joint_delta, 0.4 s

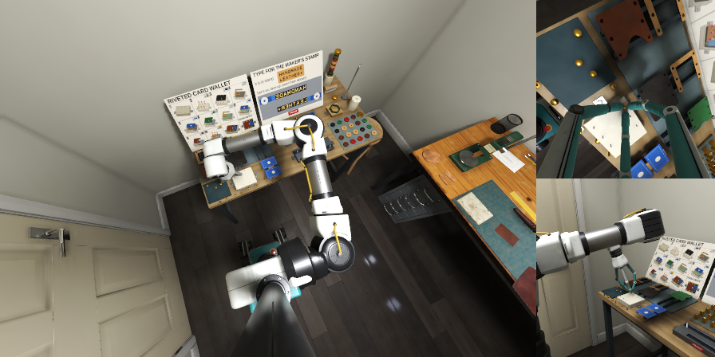R joints 106 14 -104 98 -99 83 -39, 524 38 47, 28 -13 -95, 52 -81 26, 10, tips 0 -12 199, 10 6 199, -10 5 199. Torso joints 289. Camera 107 -21 968, 34 -11 -93, -30 -95 0

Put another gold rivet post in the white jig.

R505500509507510513567495t500501501i499499501m501500501
